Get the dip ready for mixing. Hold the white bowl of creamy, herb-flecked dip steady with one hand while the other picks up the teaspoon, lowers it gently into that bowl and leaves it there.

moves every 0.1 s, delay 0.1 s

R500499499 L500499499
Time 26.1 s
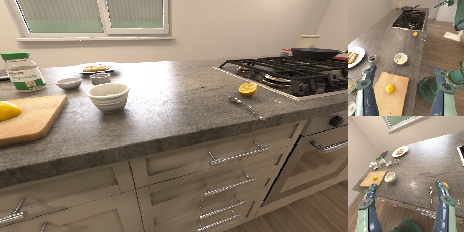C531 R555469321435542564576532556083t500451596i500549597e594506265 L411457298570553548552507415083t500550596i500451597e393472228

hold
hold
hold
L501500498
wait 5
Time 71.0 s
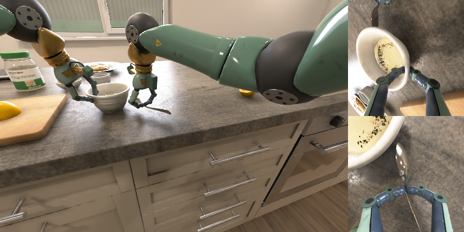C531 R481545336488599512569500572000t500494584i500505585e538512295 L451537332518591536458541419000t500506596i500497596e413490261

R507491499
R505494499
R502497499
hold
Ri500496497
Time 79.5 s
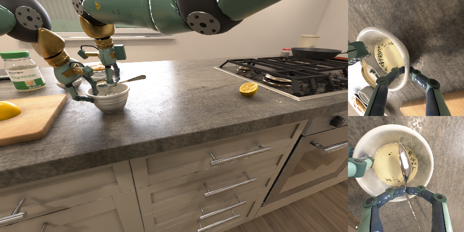C531 R462534345501599517496483598000t500494583i500505584e512492298 L451537332518591536458541419000t500506596i500496596e413490260

R502507498
R502506498
R502505498t500501500
R502504498
R502503498
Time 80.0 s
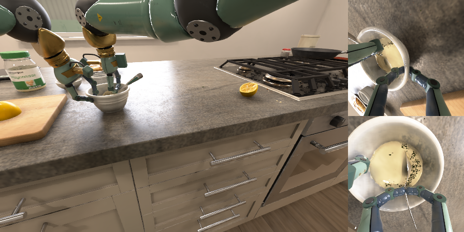C531 R462538345501599517496483598000t500494584i500504584e511493298 L451537332518591536458541419000t500506596i500496597e413490260

R502503498
hold
hold
hold
hold
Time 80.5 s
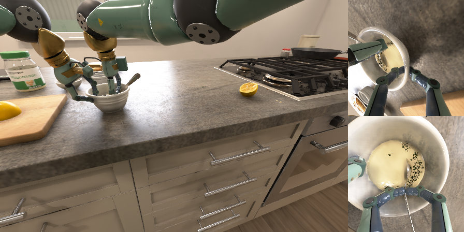C531 R462540345501599517496483598000t500494584i500504583e511494297 L451537332518591536458541419000t500506596i500496597e413490261

hold
hold
hold
hold
Rt500502499i500498500
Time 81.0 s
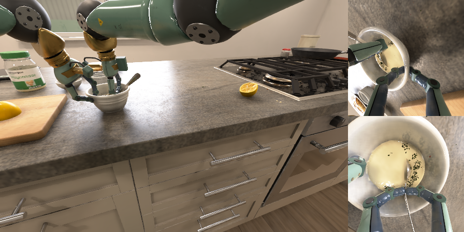C531 R462540345501599517496483598000t500494584i500504583e511494297 L451537332518591536458541419000t500506596i500496597e413490261

Rt500501499i500499500
Rt500497500i500504501
Rt500494500i500508501
Rt500494500i500508501
Rt500496500
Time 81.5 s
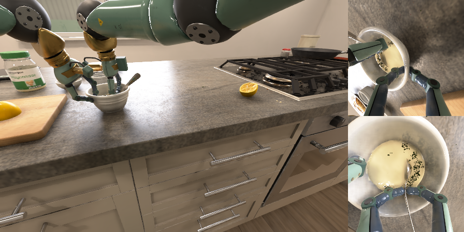C531 R462540345501599517496483598005t500491584i500507584e511494297 L451537332518591536458541419000t500506596i500496597e413490261

Ri500503500
Lt500485491i500522485
hold
hold
hold
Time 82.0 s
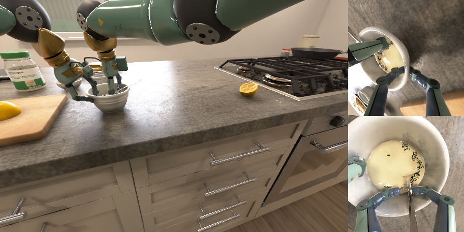C531 R462540345501599517496483598015t500487584i500512585e511494297 L451537332518591536458541419000t500506596i500496597e413490261

hold
hold
hold
hold
R502494498500501502500
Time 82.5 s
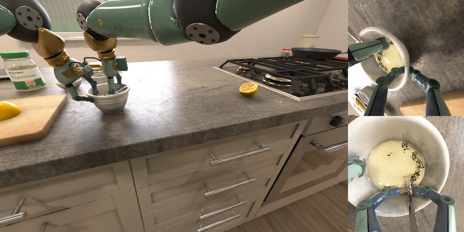C531 R462540345501599517496483598015t500487584i500513585e511494297 L451537332518591536458541419000t500506596i500496597e413490261

R503488498500502503500
R504481498500503504500
R505475497500504506500 Lt500487493i500520488
R508468495500505508500e518501507 Lt500494498i500509496
R512462493500505509500e522501507 Lt500501500i500499500
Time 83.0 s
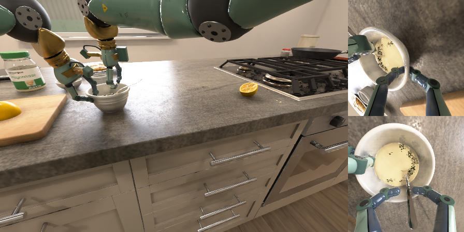C531 R463532344496598517501483599015t500487584i500513585e517493300 L451537332518591536458541419000t500506596i500496597e413490260

R517462491500506509500e526500507 Lt500503500i500497500
R521464489500506510500e528502506 Lt500504499i500496499
R525468487500506510500 Lt500512499i500487499
R528473485500506509500 Lt500510500i500488500
R526480486500505508500e531499503 Lt500506500
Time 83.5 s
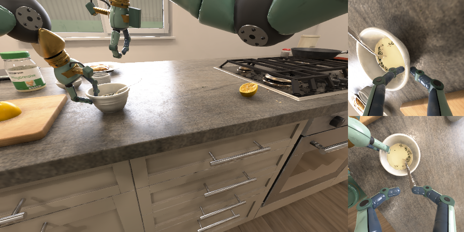C531 R471513339480596519515484598015t500487584i500513585e532495303 L451537332518591536458541419011t500513596i500491596e413490261

R521488488499504506500e527498501
R513494492499502503500 L500494496
L498487493
L496480488
L495474483
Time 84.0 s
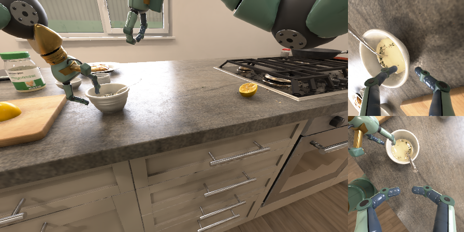C531 R480508335473594519522486597015t500487584i500513585e543496303 L450534331518591536458541419026t500519596i500482597e412489260

L495471480
L496472477
L497474475
L497476475
L498481478
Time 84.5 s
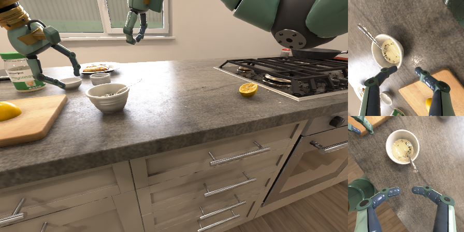C531 R480508335473594519521486597015t500487584i500513585e543496303 L448520320518591537458541419026t500519596i500482597e404483252

L499486483
L500492490
L501497495
hold
R501499499 L501499499
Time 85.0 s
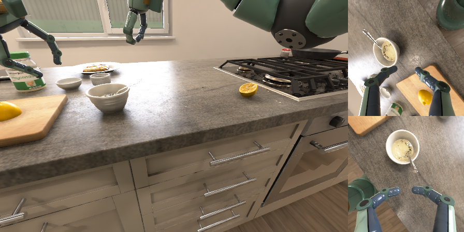C531 R480508335473594519521486597015t500487584i500513585e543496304 L447514313518591537458541419026t500519596i500482597e401480247

hold
hold
hold
R500499500 L502499500
hold
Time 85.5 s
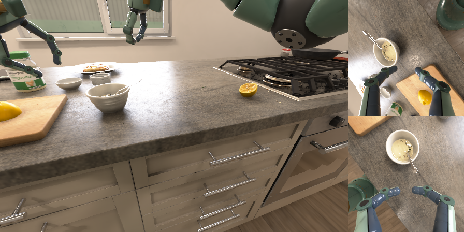C531 R480508335473594519521486597015t500487584i500513585e543496304 L447514313518591536458541419026t500519596i500482597e401480247

hold
hold
hold
hold
hold
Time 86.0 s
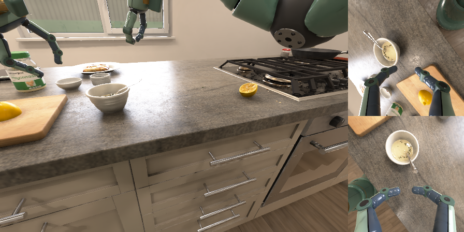C531 R480508335473594519521486597015t500487584i500513585e543496304 L447514313518591536458541419026t500519596i500482597e401480247

hold
hold
hold
hold
hold
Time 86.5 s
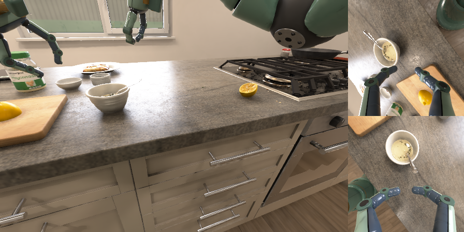C531 R480508335473594519521486597015t500487584i500513585e543496304 L447514313518591536458541419026t500519596i500482597e401480247

hold
hold
hold
hold
hold
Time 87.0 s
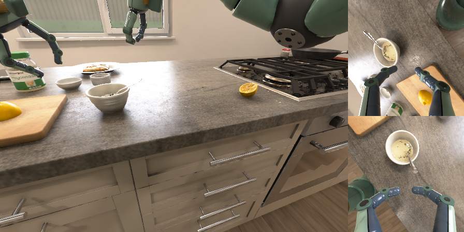C531 R480508335473594519521486597015t500487584i500513585e543496304 L447514313518591536458541419026t500519596i500482597e401480247

hold
hold
hold
hold
hold
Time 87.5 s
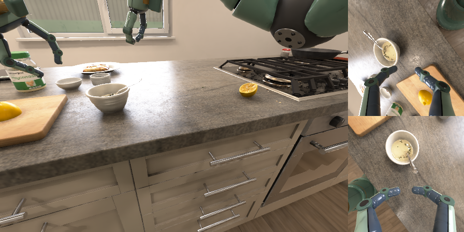C531 R480508335473594519521486597015t500487584i500513585e543496304 L447514313518591536458541419026t500519596i500482597e401480247

done
